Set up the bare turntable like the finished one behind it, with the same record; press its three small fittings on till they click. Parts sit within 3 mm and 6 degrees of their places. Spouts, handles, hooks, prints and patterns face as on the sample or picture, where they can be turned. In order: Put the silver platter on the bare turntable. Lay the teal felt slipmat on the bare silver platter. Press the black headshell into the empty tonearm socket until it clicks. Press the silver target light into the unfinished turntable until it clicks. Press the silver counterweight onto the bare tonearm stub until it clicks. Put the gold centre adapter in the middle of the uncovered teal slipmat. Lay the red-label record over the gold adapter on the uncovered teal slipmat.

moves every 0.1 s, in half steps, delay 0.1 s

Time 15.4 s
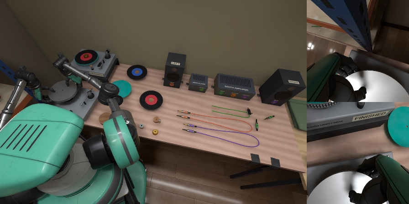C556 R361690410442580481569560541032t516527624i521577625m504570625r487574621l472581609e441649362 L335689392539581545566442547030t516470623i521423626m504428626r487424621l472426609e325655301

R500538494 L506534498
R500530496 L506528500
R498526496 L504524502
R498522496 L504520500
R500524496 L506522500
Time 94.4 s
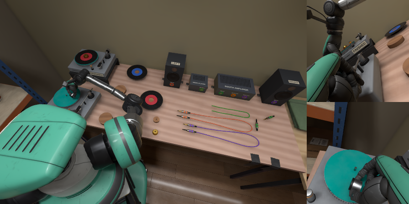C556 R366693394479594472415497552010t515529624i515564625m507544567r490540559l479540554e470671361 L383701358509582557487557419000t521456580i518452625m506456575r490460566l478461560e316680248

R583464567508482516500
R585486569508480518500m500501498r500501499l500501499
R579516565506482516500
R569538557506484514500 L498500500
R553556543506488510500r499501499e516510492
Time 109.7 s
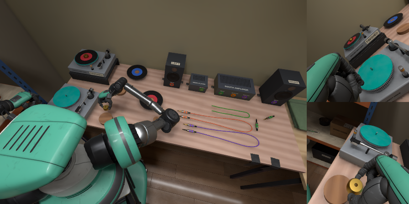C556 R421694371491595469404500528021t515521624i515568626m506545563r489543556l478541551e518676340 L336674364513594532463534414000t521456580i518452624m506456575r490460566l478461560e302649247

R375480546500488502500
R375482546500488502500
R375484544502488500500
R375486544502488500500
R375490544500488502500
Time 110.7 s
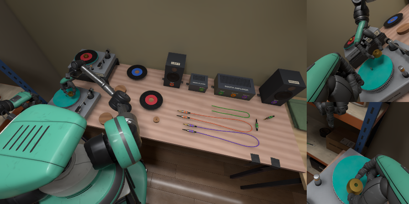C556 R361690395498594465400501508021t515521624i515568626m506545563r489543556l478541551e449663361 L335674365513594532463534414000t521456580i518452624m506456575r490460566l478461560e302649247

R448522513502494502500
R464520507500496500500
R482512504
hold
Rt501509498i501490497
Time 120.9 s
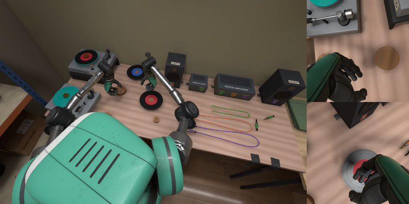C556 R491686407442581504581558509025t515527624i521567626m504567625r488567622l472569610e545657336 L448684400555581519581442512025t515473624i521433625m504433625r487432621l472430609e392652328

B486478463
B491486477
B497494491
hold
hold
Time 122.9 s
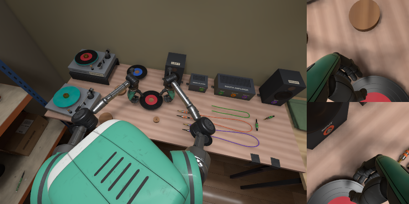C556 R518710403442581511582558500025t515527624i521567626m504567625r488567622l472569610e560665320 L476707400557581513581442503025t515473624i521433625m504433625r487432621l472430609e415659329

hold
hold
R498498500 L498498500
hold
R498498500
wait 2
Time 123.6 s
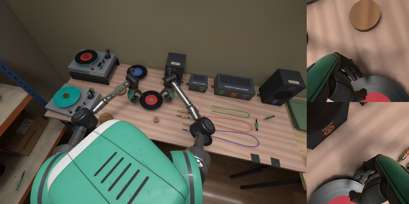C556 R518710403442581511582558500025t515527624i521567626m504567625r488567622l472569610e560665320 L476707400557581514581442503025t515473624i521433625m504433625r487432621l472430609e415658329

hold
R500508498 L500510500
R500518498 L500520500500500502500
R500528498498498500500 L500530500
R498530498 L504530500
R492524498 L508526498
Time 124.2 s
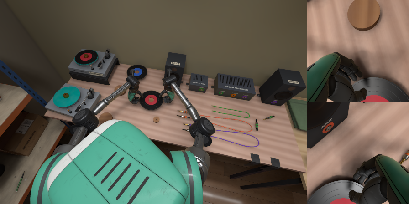C556 R518714403442581510582558501025t515527624i521567626m504567625r488567622l472569610e560666320 L476712400556582514582443503025t515473624i521433625m504433625r487432621l472430609e416660329

R488514498 L512514500
R488506498 L512506500
R490502498 L510504500
hold
R498500500
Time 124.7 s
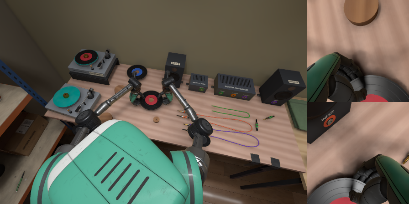C556 R515717402442581510582558501025t515527624i521567626m504567625r488567622l472569610e558667320 L479715400556581514582443503025t515473624i521433625m504433625r487432621l472430609e419661328

R500500500
hold
Rt500503500i500495499m500498500r500497500l501496500 L500498500t500498500i500502500m500502500r500502500l500503500
R500492500t500505500i500493499m500496500r500495500l501494500 L500492500t500496500i500504500m500504500r500505500l500505500
R500484500t500505500i500494500r500495500 L500484500i500504500l500506500
R496472500t500505500i500496500m500496500r500494500l500494500 L496472500t500496500i500504500m500504500r500505500l500506500
R490462500t500504500i500497500m500496500r500495500e500482508 L492462500t500496500i500505500m500504500r500501500l500505500e486480506
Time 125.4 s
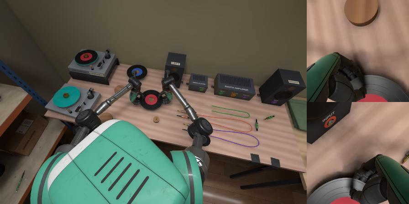C556 R515715402442581510582558501015t515532624i521561626m504563625r488563622l473564610e558667320 L479713400556582514582443503018t515470624i521437625m504437625r487436622l472436609e419660328

R474454504500498500500i500499500m500496500 L476454502500498500500i500505500m500504500r500499500
R460452509500496500500t500505498i500496499m500500499r500495500l500496500 L460454505500496500500t499496500i500500499m500504500
R442456513500494500500t501514495i499491497m500499499r500497499 L444456505498494500500t500496499i500503499m501500500r500501500l500503500
R432456517500494500500t502519492i499488495m500498498r500496499 L432456507498494498500t501488496i499507498m500501499
R426458517500494498500t502516494i499490496m500498499r500496498 L426456509500494500500t502481492i499513496m500503498r500503499
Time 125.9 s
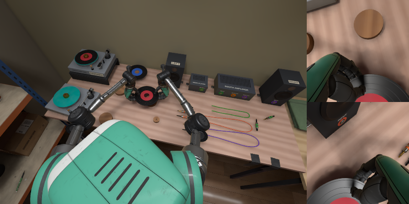C556 R506704405442581508581558503009t515536624i521559625m504560624r487558622l472558610e553662324 L469702401556582515582443506010t515465624i521439625m504441625r487437622l472441610e412656329

R426458517500494498500i500489496m500497499 L428456509500494500500t502484494r500503499
R426458517500494498500i500488496r501494498 L428456507500494500500i500514495m500506498l501502500
R426456517502494498500i500487496m500496499 L430458507500494500500t501489497
R430458515502494498500 L432460507500494502500t501490497
R436464513500494498500t501512496 L440464507t500491497i499511496r501503499
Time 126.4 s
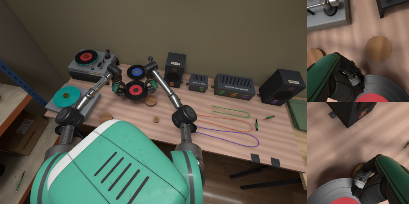C556 R487693410442581505581558508006t515539622i521559626m504559624r487559623l472557610e537654331 L451691404556581518581442511004t516460622i522439626m504442625r487439621l473443610e399653328

R452472511500496498500t501511497m500497499 L456474505500496502500t500493498i499510497m501505498e478480498
R470482507t500510497i499490496m500498499 L474482504t500494498i499509497m501504498r500502499
R486490502t500508498i499491497 L490490502t499496499l499500500
Rt500507498i499492497 Lt499497499i499509497m500503498r500501500
Rt500505498 Lt499498499i499508497
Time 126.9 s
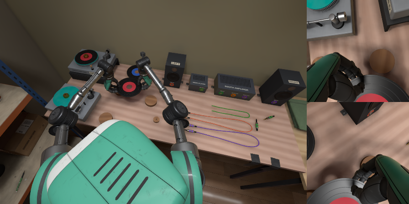C556 R478688412442581504581558509006t515539623i521560626m504559625r487558623l472557610e525647333 L441686405556581520580442513004t516460622i521439626m504442625r487439621l472444609e394650327

Rt500504499m500498499 Ll500499500
Rt500503499i500493497m500499499 Li500509497 B501501501
Rt500504499i500491497 Lt499496499i500512496m500504498r500502499 B503506508
Rt500505499m500498499 Lt499495499 B507516522
Rt500506498i499489496 B512527539
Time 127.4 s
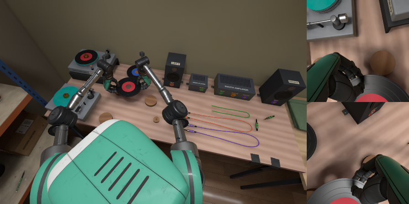C556 R475687412441581503581558511007t515538623i521560626m504560624r487558623l472557610e524647334 L439685405555581521581442514004t516460622i522440626m504442625r488439621l472443609e392650327

Rt500507498r501494497 L490504502l500501500 B516537553
Rt500506498 Lt499496499i499510497 B519544563
B521550570
B522551574
Lt499498499i499509497 B521550573
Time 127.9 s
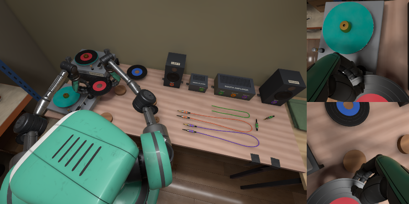C556 R419688418442581491577558527006t515538623i521559626m504559624r488558622l472557610e488647349 L384686403550581531576442531005t516460623i521439626m504442625r487439621l472444609e360650317

B519546567
Lt499499500r500501500 B517541557
Li499511496 B513532545
B509521531
Lt499497499i500511496r500502499 B504509515
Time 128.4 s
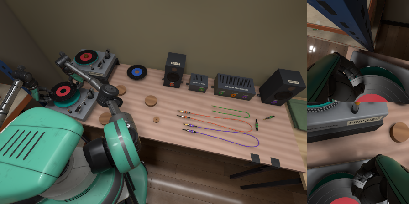C556 R363688410446581479570558543006t515538623i521559626m504559624r488558622l472557610e442647358 L332686388542581541567442545006t516461623i521440626m504442625r487439621l472444609e325650298

Li500509497
hold
hold
Rm501497498 Lt499496499i500510496r501500500
hold
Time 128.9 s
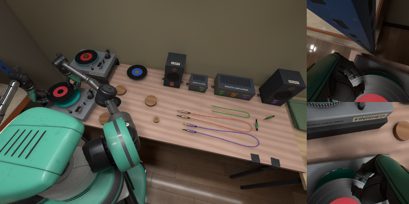C556 R362687409445581478569558544006t515538623i521559626m504559624r488558622l472557610e438647358 L331686387541581542567442546006t516462623i521440626m504442624r487440621l472444609e322650295

hold
hold
Rt499507498i499489496
Lt499495498i499511496
Ri500488496
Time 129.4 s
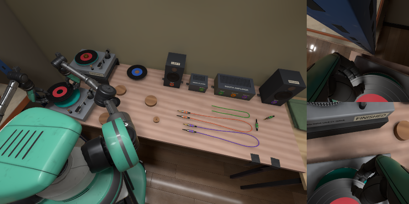C556 R361688409445581478569558544006t515538623i521559626m505559624r488558622l472557610e437647358 L331686387541581542567442546006t516462623i522440625m504442624r488439621l472444609e321650295

R502502500 L502504500500500500500
R508510504502500500500 L508510504502500500500t499494498
R516520508 L516520508i499512496m501504498
R518530510504500498500 L520530510502500502500t499493498
R514534508504500498500 L516536510502500502500
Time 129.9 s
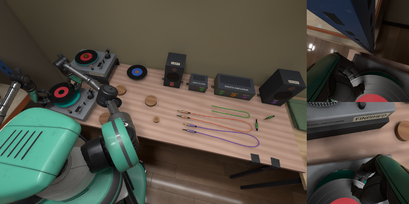C556 R363690410445581479568558544006t515538623i522559626m505559624r488558622l472557610e439649359 L332689388542580543566441546005t516462623i521441625m504442624r488439621l472444609e322651295

R506532502t500506498i499490496 L508532504r499501500
R502526500 L502526500
R500522498 L500520500
R500516498 L500516500
R500512498t500507498 L502512500
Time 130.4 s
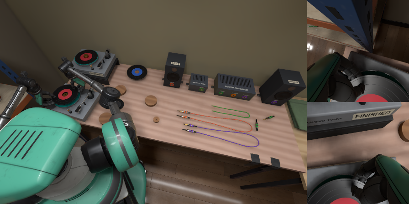C556 R364698411445581480568558545006t515538623i522559626m505559624r488558622l472557610e442654359 L334696389542580544566440545005t515462623i521441625m505442624r487440621l472444609e323655295

R500506500
L500502500t500494498i499510496m500503498r501502499
R498500498
hold
hold
R502500500t500504499i499494498m500498499r500497498 L500498498t500496499i500506498m500502499r500501500
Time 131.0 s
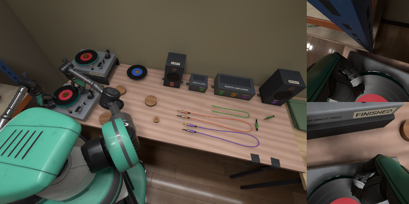C556 R364699411445581480568558545006t515538623i522559626m505559624r488558622l472557610e442654359 L334698389542580544566440545006t516462623i520441625m504442624r488440621l472444609e323656295

Rt500501500i500499500m500499500r500499500 L496498496t500499500i500501500m500501500r499500500
R504500502t500499500i500501500m500501500r500501500l500501500 L494500494500500502500t500501500i500499500m500499500r500499500l500499500
R506500504t500498500i500502500m500502500r500502500l500502500 L492500494t500502500i500498500m500498500r500498500l500498500
R510500506t500498500i500502500m500503500r500503500l500503500 L490500494t500502500i500498500m500497500r500497500l500497500
R510500506t500498500i500503500m500504500r500503500l500503500 L490500494t500503500i500497500m500497500r500497500l500497500
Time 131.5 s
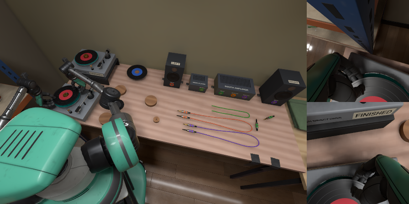C556 R365699411445581480569557545010t515536623i521560626m505560624r488559622l472558610e442654359 L333698388541580544567441545009t515464623i520439625m504441624r488439621l472443609e322656294

R508496506 L492496494t500502500m500497500
R506490504t500498500i500504500r500503500l500503500 L494492494
R504484502t500497501i500502500m500500501r500504500l500507500 L496484496l500498500
R504482502t500496501m500500501 L498482496t500502501i500499500m500499501r500499500l500493500
R502486500m499501501l500504500 L498486498t500504501m500499501
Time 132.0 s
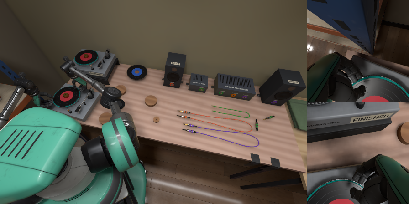C556 R367697412445581480569557545016t515533624i522564626m505563624r487564622l472565610e443654359 L331696387541580544567441545014t515466623i520436625m504438624r488436621l472439609e321656293

Rt500497501 Lm500499501
Lm500499500
Rt500499500
Lt500501500
hold
L502498500
R502500500 L504500500
hold
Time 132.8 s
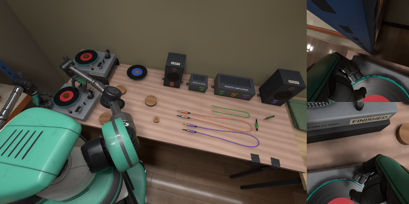C556 R367696412445581480569557545020t515529624i522564626m504564625r487565622l472567610e443653360 L331695387541580544567441545019t515470624i520436625m504436625r488436621l472433609e321655293

hold
hold
R502472500t500497500i499503499m500503500r500503500l500502500 L498472498t500504500i501497500m500496500r500496500l500496500
R502444500t500492500i499508499m500509500r500508500l500508500 L498442498t500509500i501491500m500491500r500491500l500491500
R504414502t500490500i500510500m500510500r500509500l500509500 L498414498t500510500i500491500m500490500r500490500l500490500e494458508
R504406500 L498404498i500493500
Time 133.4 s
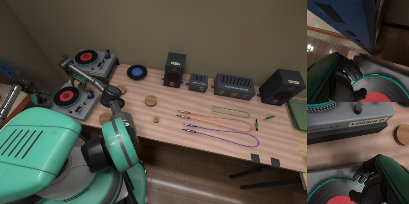C556 R367691413445581480569557545026t515527624i521567625m504567625r487568622l472570610e443651360 L330690387541580544567441545026t515474624i521433625m504432625r488432621l472430610e321653294

R504410502 L496410498m500497500
R502430500e496452504 L500430498
R500460500 L500460498
L500484500
R500498500
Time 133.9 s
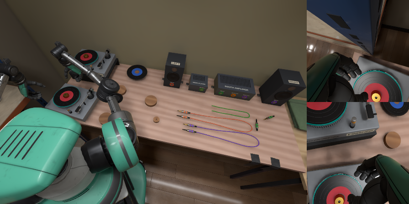C556 R368672413445581480569557545041t515519624i521574625m504575625r487574622l472576610e442640361 L330670386541580544567441545040t515481624i521426625m504425625r488425621l472423609e321644296

hold
hold
hold
hold
hold
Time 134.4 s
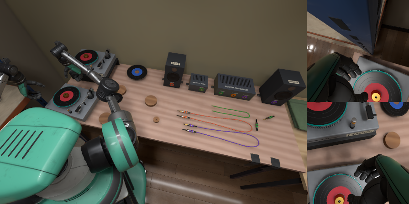C556 R368671413445581480569557545041t515519624i521574625m504575625r487574622l472576610e442640361 L330670386541580544567441545040t515481624i521426625m504425625r488425621l472423609e321644296

hold
hold
hold
hold
hold
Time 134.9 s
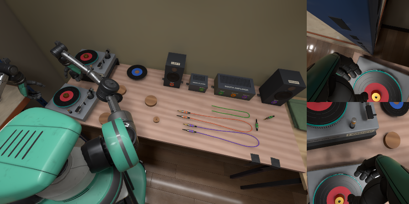C556 R368671413445581480569557545041t515519624i521574625m504575625r487574622l472576610e442640361 L330670386541580544567441545040t515481624i521426625m504425625r488425621l472423609e321644296

done
